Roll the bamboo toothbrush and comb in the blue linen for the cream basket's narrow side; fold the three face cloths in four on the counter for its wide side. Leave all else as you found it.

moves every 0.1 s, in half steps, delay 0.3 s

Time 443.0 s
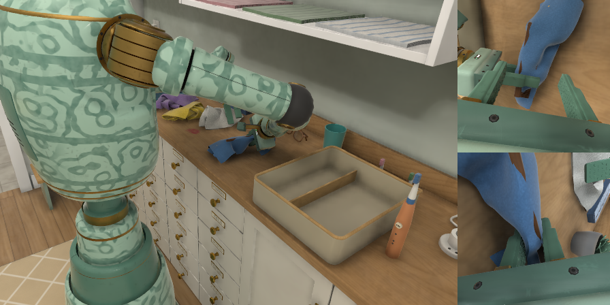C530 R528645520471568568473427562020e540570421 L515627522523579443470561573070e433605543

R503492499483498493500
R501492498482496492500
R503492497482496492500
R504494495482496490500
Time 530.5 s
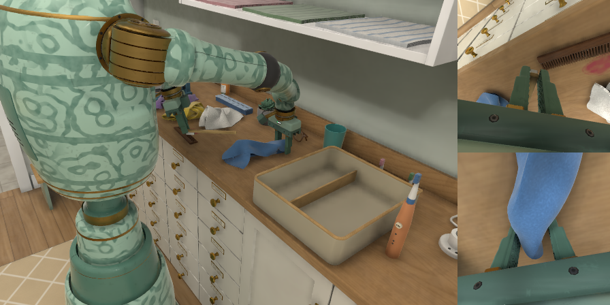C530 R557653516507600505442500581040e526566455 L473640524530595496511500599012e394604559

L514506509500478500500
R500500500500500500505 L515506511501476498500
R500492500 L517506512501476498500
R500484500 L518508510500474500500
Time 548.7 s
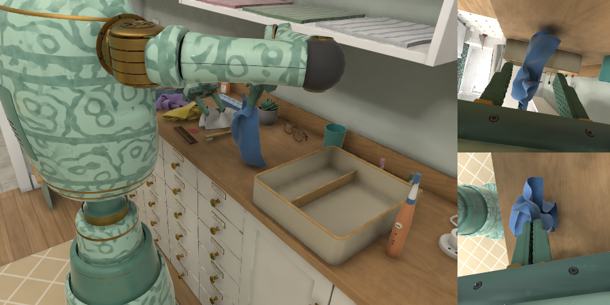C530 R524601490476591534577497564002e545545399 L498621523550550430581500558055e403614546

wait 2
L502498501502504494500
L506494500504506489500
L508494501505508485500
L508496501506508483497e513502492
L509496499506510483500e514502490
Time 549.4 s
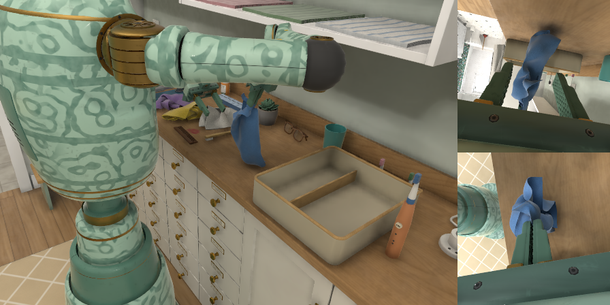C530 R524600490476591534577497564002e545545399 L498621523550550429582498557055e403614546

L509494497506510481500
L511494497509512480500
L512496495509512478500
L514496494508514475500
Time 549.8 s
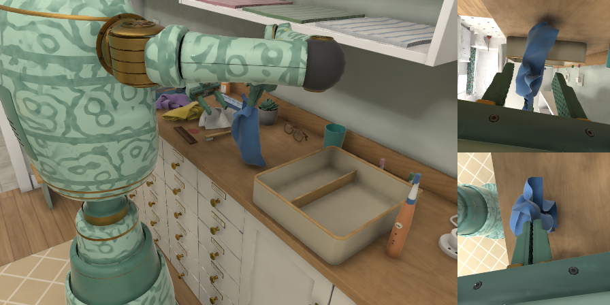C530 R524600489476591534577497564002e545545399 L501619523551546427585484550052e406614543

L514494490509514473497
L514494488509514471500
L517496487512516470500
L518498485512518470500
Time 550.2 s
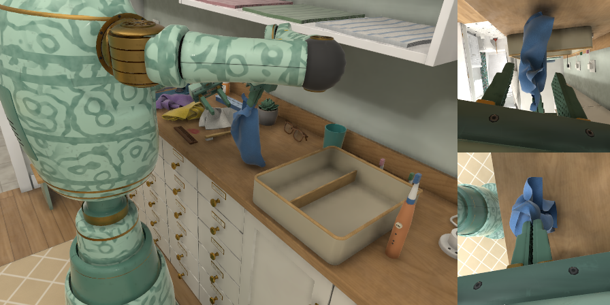C530 R524601489476591534577497564002e545545399 L504617522551541425585466540049e409615541

L516498482512518470497
L516498482510516468500e526504479
L515498480510516468500e526502477
L515500480512516470500e525500483
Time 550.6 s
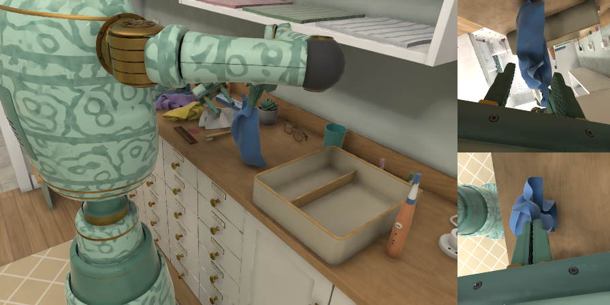C530 R524601490476591534577497564002e545545399 L507616519550536421579445525046e414615538

L515500480511516472497
L513502479506510483500
L514506477
L512508476501500498500
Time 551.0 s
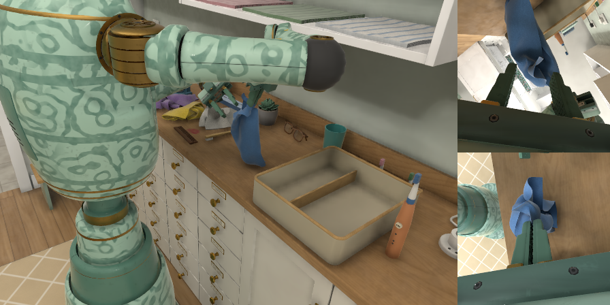C530 R524601489476591534577497564002e545545399 L511615515548531418566426510043e420616533

L512510476
L512512476
L512510476499500502497
L511510478
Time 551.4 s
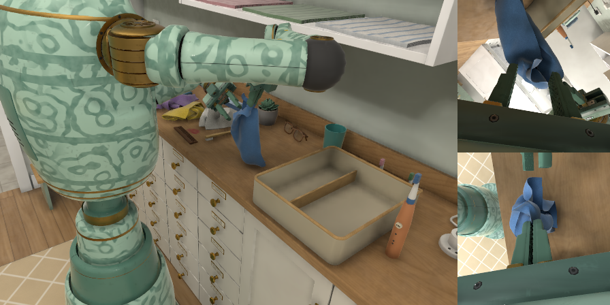C530 R524600489476591534577497564002e545545399 L514616510547530417562422507043e422616530

L511510480
L508510482
L507510483
L506506489
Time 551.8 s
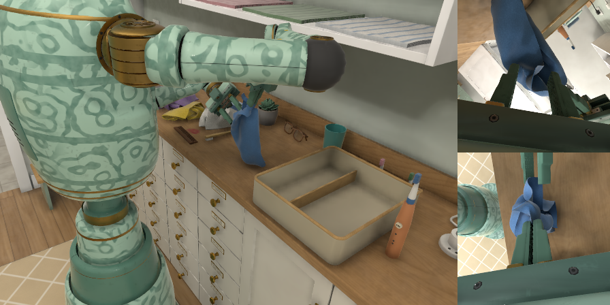C530 R524601489476591534577497564002e545545399 L517618505547530417563422507040e424616527

L501504496
hold
hold
L500502500500500500493
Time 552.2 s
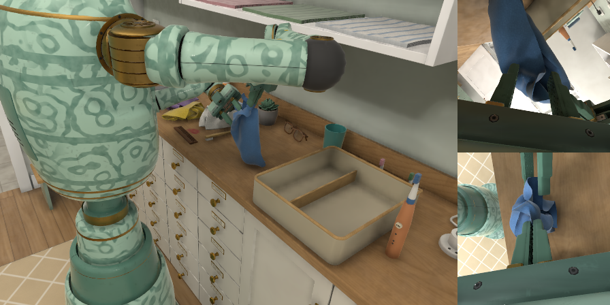C530 R524601489476591534577497564002e545545399 L518619502547530417562422507040e425617525

hold
L500500500501500498493
L500500500501500498493
hold
L498502499500500500494
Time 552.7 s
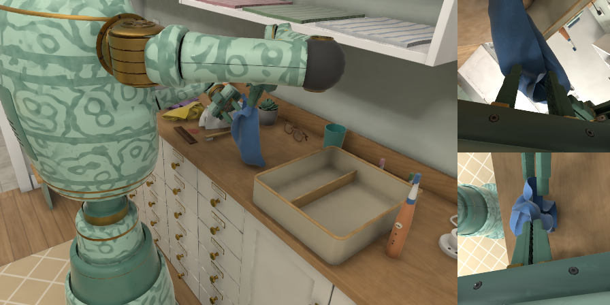C530 R524601489476591534577497564002e545545399 L518620502547530417562422507033e425617525

hold
hold
L500502500500500500493
hold
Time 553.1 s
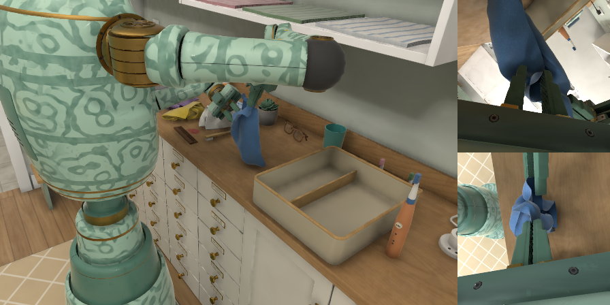C530 R524601489476591534577497564002e545545399 L518619502547530417562422507020e425617525

L500502500500500500495
hold
L500502500500500500497
hold
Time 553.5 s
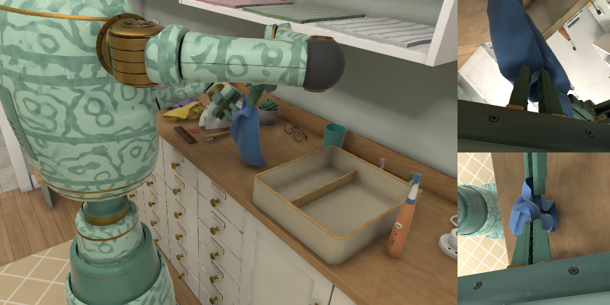C530 R524601489476591534577497564002e545545399 L518619502547530417562422507005e425617525

hold
hold
hold
hold
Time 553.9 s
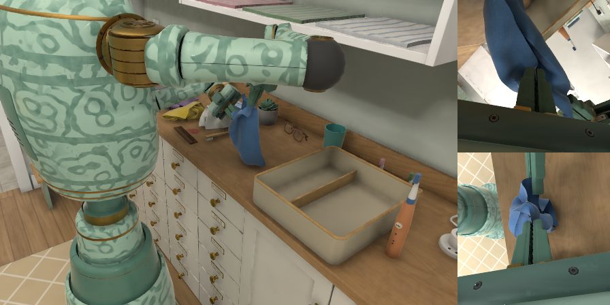C530 R524601489476591534577497564002e545545399 L518619502547530417562422507002e425617525

hold
L497502501
L494500504
L493498508
L493498508
L493498508
L491498508
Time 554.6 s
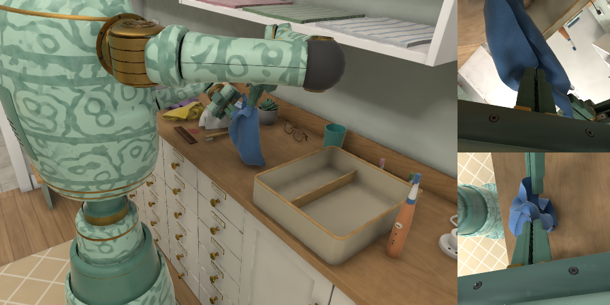C530 R524601489476591534577497564002e545545399 L517619503547530417562422507002e424617526

L491498508
L493498508e499500502
L493498508
L494498506
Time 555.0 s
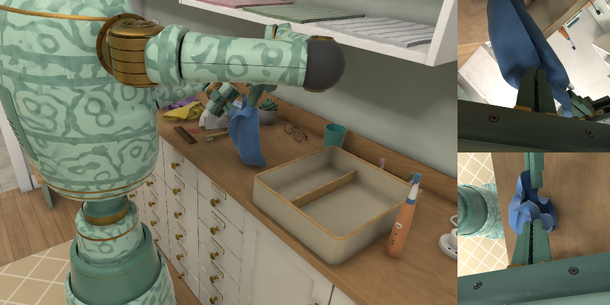C530 R524601489476591534577497564002e545545399 L516618505547530417562422507002e423617527

L491498508
L491498508
L493496508
L494496506
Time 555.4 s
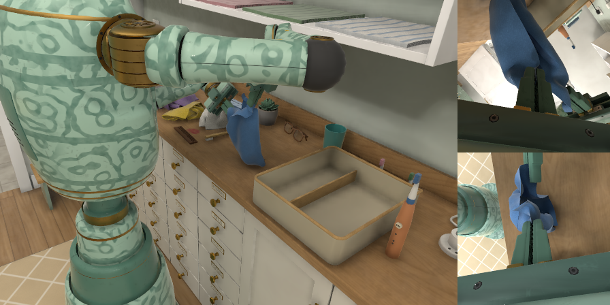C530 R524601489476591534577497564002e545545399 L514617507547530417562422507002e422617528

L493498508
L493498508
L493498508
L494498506
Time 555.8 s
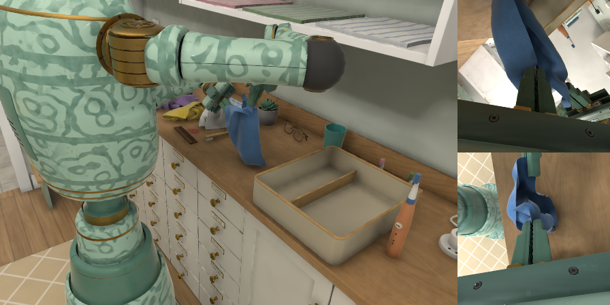C530 R524601489476591534577497564002e545545399 L513616508547530417562422507002e421617529

L492498506
L491498508
L493498508
L493496508
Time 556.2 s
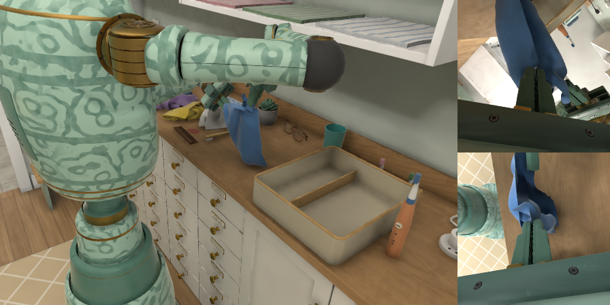C530 R524601490476591534577497564002e545545399 L512616510547530417562422507002e420617531

L493496508
L493498508
L493498508
L493496508
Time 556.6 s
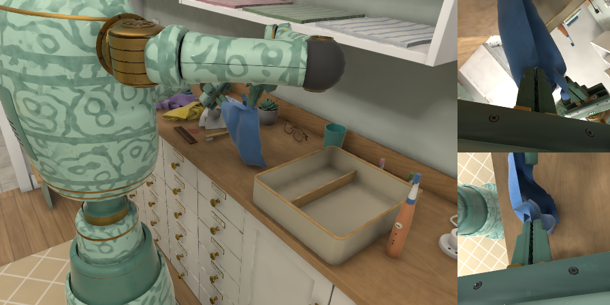C530 R524601490476591534577497564002e545545399 L510615512547530417562422507002e419617532

L492496506
L492498506
L493498508
L493496508
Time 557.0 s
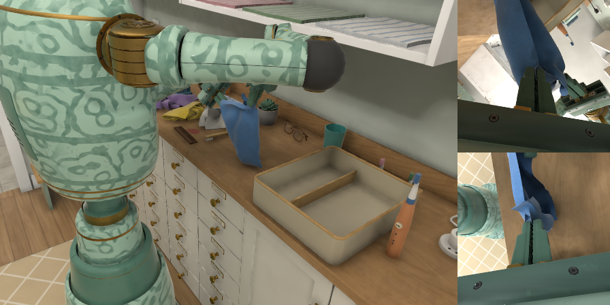C530 R524601490476591534577497564002e545545399 L508613514547530417562422507002e417616534

L493496508
L493498508
L493498508
L493496508
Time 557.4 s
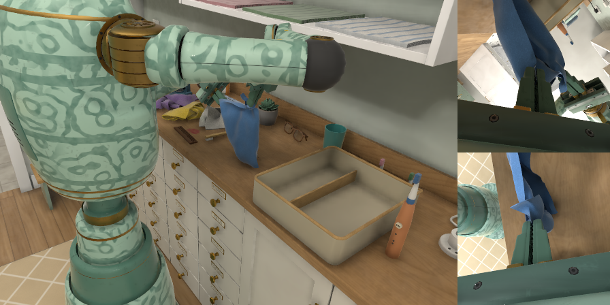C530 R524601490476591534577497564002e545545399 L507612515547530417562422507002e416616536

L493496508
L493496508499498504500
L493498510499496508500
L493498510499496508500
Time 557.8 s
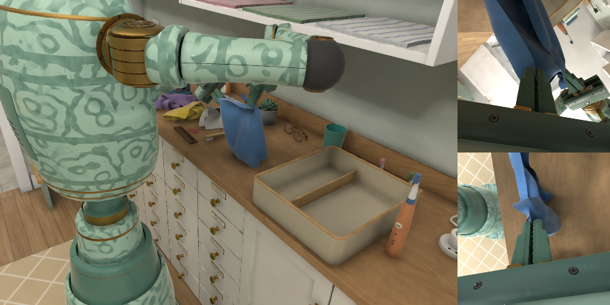C530 R524601490476591534577497564002e545546399 L506611517547530417562422507002e415616537

L493496508498496508500
L493496508498494508500
L491498508499494508500
L491498510499494510500
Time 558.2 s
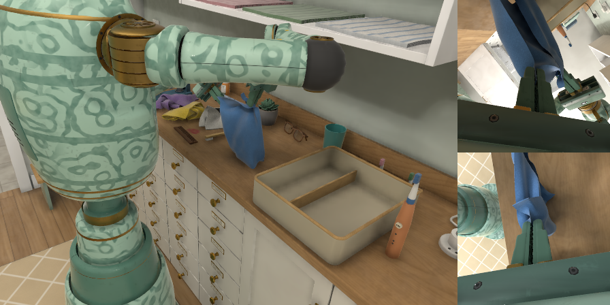C530 R524601490476591534577497564002e545546399 L504610519547532418565425509002e414615539

L493498510499494510500
R501502498 L493498510499494510500e497496510
L493498510499494510500
L493498510496494511500
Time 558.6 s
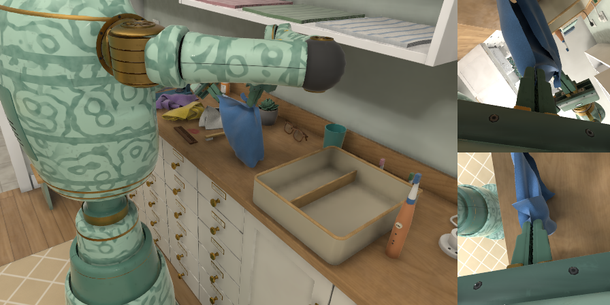C530 R524601490476591534577497564002e545546399 L503609520549535420570430513002e411615541

L492498512496494511500
L492498512499494510500
L490498511499494510500
R500502500500500500500 L501504498499504496500
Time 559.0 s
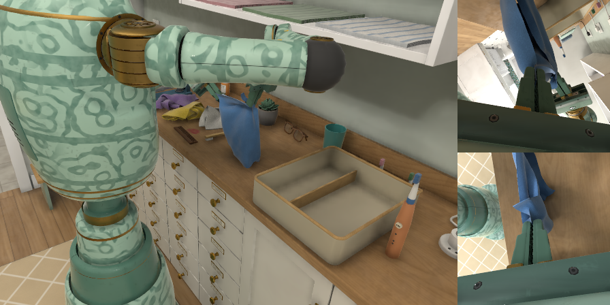C530 R524601490475591534577497564002e545546399 L502608522550537422575437518002e410614543

R501502498 L504506495501506492500
hold
hold
hold
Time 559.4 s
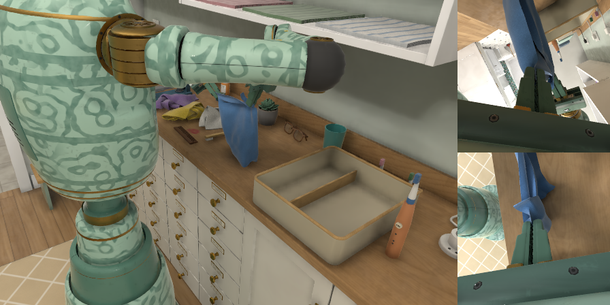C530 R524601490475590535577497564002e545546399 L501608523550538423576439519002e410614543

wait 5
L497504503
L496504505
L494502506
L493502508
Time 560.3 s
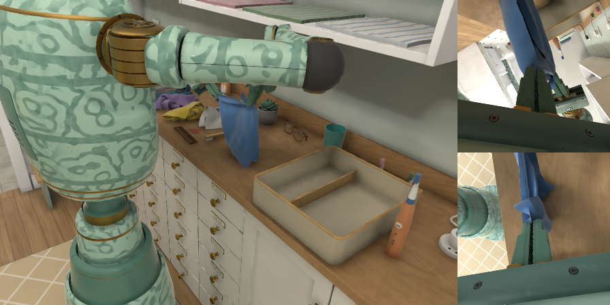C530 R524601490475590535577497564002e545546399 L502608522550538422576438519002e410614543

L493502508
L493504510
L492504512
L489502513
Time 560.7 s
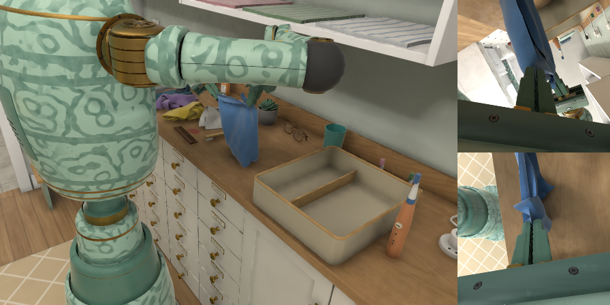C530 R524601490475590535577497564002e545546399 L501608523550538422576438519002e409614543

L489502515
L489502515
L488504517
R500502500500500500500 L501502498
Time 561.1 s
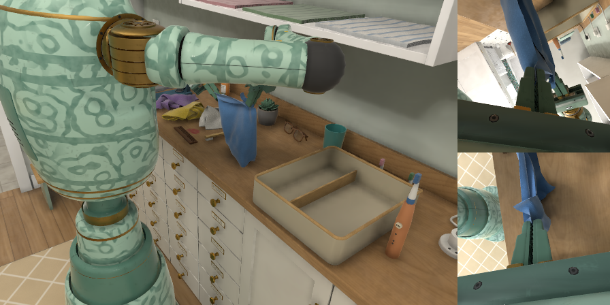C530 R523601491474590536577497564002e545546399 L500608524550538422576438519002e408614544

hold
hold
hold
hold
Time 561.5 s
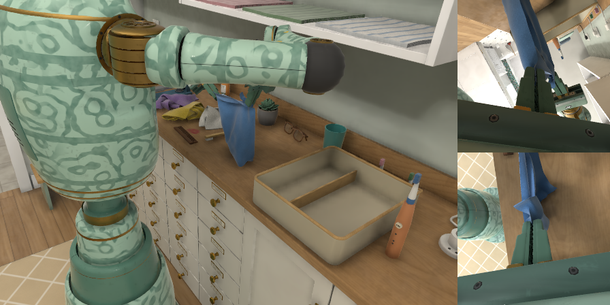C530 R523601491474589536577497564002e545547399 L500608524550538422576438519002e408614544

hold
hold
hold
hold
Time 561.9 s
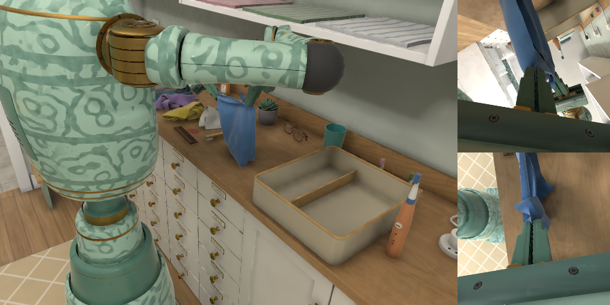C530 R523601491474589536577497564002e545547399 L500608524550538422576438519002e409614544

hold
hold
hold
hold
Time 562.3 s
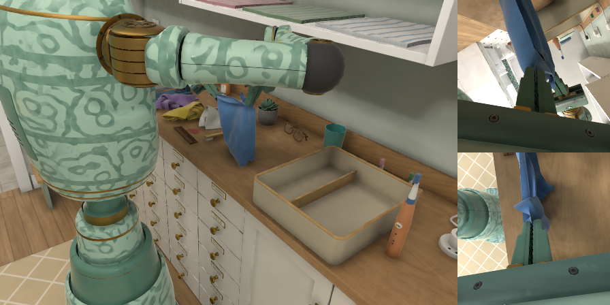C530 R523601491474589536577497564002e545547399 L500608524550538422576438519002e409614544

hold
R498502499500500500500
hold
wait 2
R503502497498500499518 L503504497
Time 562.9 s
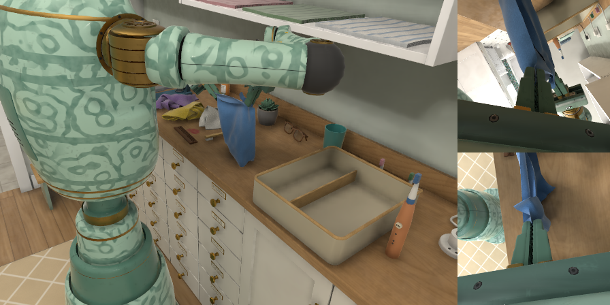C530 R523601491473589537577497564002e545547399 L500608524550538422576438519002e409614544

R503502497498500499540 L507504490
R501502498500500500537 L508500488
R498500499501500498511 L508498488
R502496494 L506496489
R506490489498502499500 L505494491
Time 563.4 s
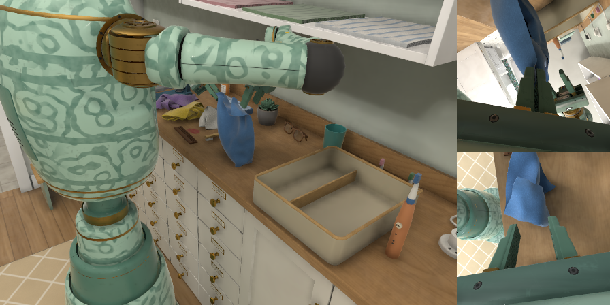C530 R523601491473589536576497564045e545547399 L502608523550538422576438519002e410614544

R510480482 L502494492499498502500
R511474478 L501496496498496506500
R510478476501498498500 L501498498496494507500
R510486476503498499500 L501498498496494507500
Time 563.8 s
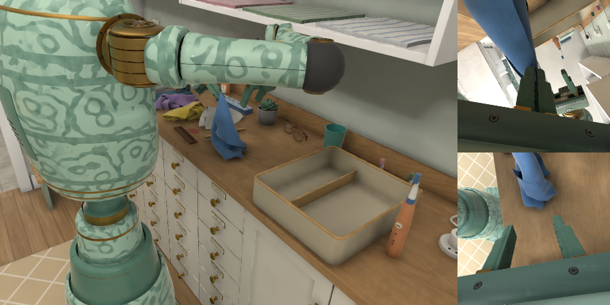C530 R524598489474590536577497564050e544545397 L503607521550538422576438519002e411614543

R509494478507496498500 L499498496496494507500
R510500476511492497500 L499496496493494508500
R511504474515492499500 L501494496493494508500
R511506474517492499503 L502490494495492509500
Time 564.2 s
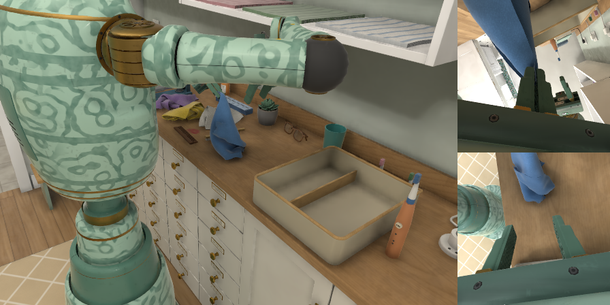C530 R527594484475589538576494565050e543544391 L503606520552538423578443524002e410614544

R511508472518490497500 L502488494494490511500
R512508470520488498500 L502488494492490512500
R510512470521488499500 L502484494492492512500
R507514471522488497500 L502480494492490512500
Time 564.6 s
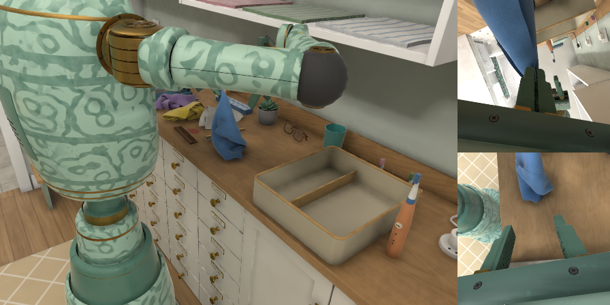C530 R529595478473584547571484569053e540547380 L503604519554539425581450532002e410613544

R504512474522488497500 L502478494492488512500e506494506
R501512477525488495503 L502476492491488514500
R499512483525488493500 L504474493491490514500
R496514486526488492500 L504470493489490513500
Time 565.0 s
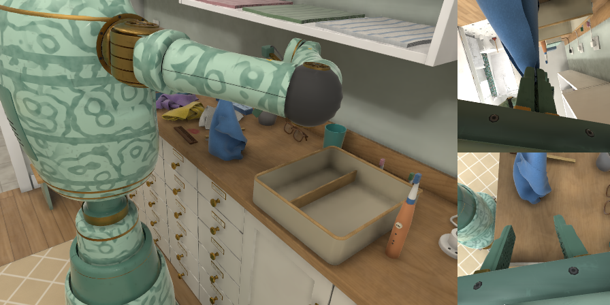C530 R531597472470576558564471571053e535550369 L504599518556539427582460541002e410612546

R495514488524488491500 L504470493489488513500
R495514488524490491500 L504468493491488514500
R495514488525490489500 L504468493491488514500
R495514490525490489500 L504468493491488514500
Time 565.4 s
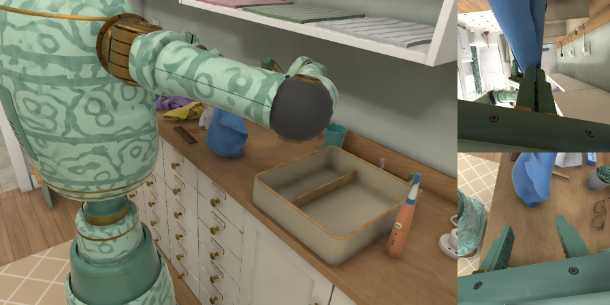C530 R531600469468566568555454570056e530552362 L505592516558540429582472551002e412610549

R495514490525490489500 L504468493492490512500e522482518
R495514490522490490500 L504468493493492510500e522482516
R492512491522492490500 L504468493e522480516
R492512493520492492500 L502466492e524478518
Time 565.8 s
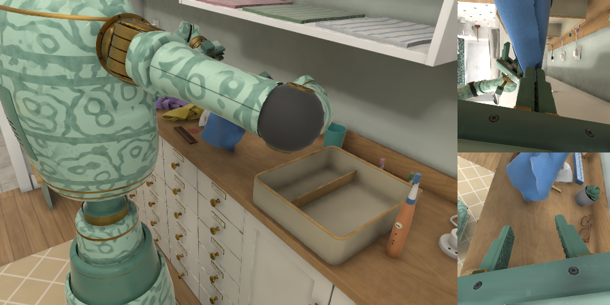C530 R530602466468555577546437563056e526553357 L506585515560542432579484559002e415607553

R494512494518492491500 L502466492e524476518
R494512494517492493500 L504466495e524476516
R494512494516492495500 L504466495
R493510496514494494500 L504468493
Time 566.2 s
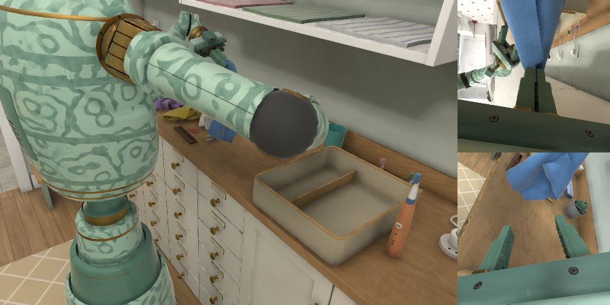C530 R528605465466545583538426555056e524555356 L507577513560542432578487561002e420603556

R492508498513494494500e493514496 L502472494
R494510498513494494500e488524492 L501474496
R492510499512494495500e482540492 L501474496
R492508499510496495500e474550489 L502476494
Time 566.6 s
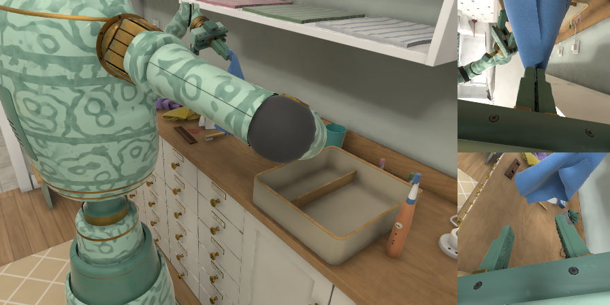C530 R527606464464537586531418549056e523557355 L508570512560542432578487561002e424599558

R498508493e471544486 L501484496
R502506494503500499500 L501492498
R503502499
hold
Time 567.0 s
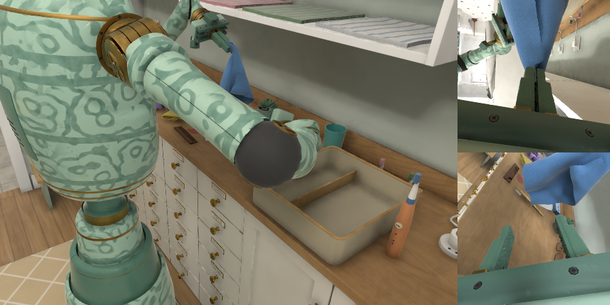C530 R526608463463532587527414544056e518567353 L508565511560542432578487561002e427595560

R500502500
hold
hold
L498502499499500502500
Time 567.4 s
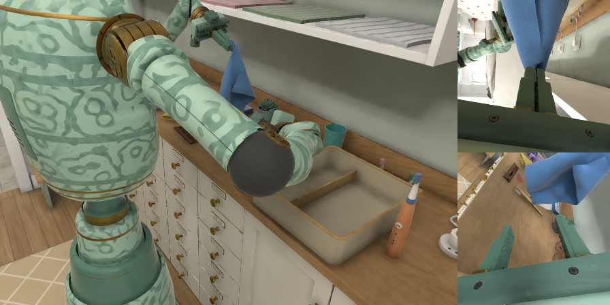C530 R526608463463532587527414543056e518568353 L508565511560542432578487561002e427595560

hold
hold
L500502500
hold
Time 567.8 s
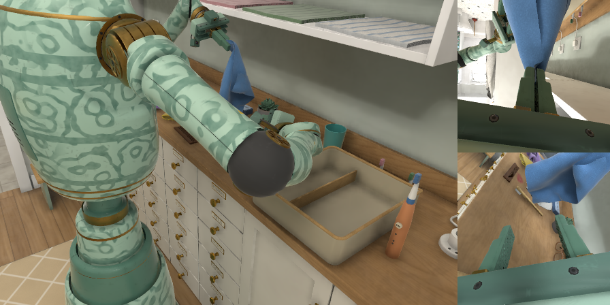C530 R526608463463532587527414543056e518568353 L508565511560543432578487561002e427595560

hold
hold
hold
hold
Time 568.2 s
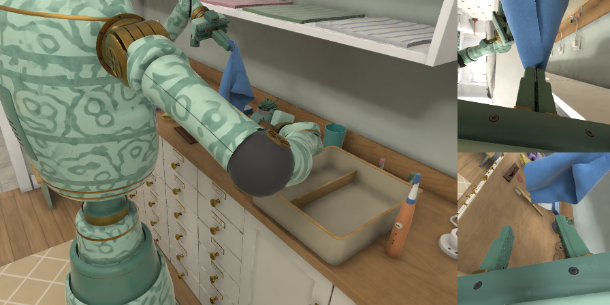C530 R526608463463532587527414543056e518568353 L508565511560543432578487561002e427595560

hold
hold
hold
hold
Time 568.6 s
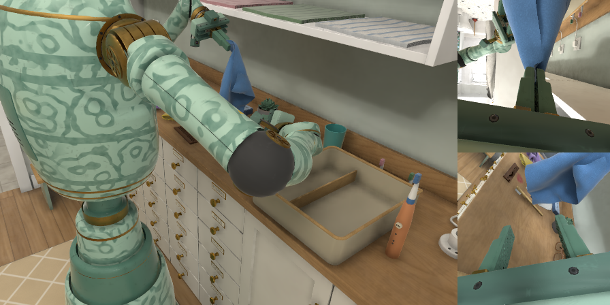C530 R526608463463532587527414543056e518568353 L508565511560543432578487561002e427595560

R496502494502500501500e492502493 L504506495
R492504487504500499500e481510488 L509510490
R488506484506498500500e471526486 L513514487
R488508477506498500500e457540484 L515516486
R488510473508500501500e444550484 L518520483
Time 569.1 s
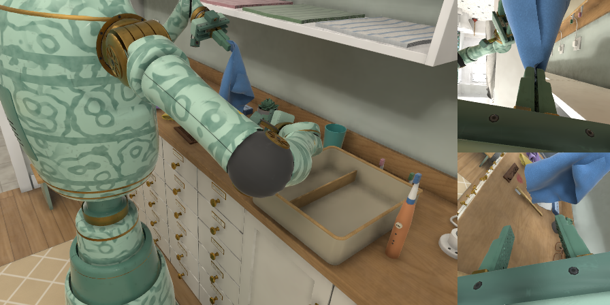C530 R525608462463531587527414542056e516570352 L509565511560543432578487561002e428595559

R486508470509500499500e435558487 L519520481
R488506473509498499500e431568499 L519520481500498500500
R489508475506498500500e432570509 L516518484
R490508480504500499500e434570521 L513516487
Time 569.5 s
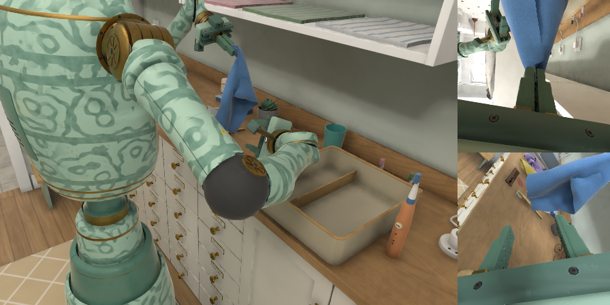C530 R523609457462526589527411537056e504581349 L513569507560543432578487561002e430598555

R492508485504500501500e440568529 L512512489
Re467540523
R498504499
hold
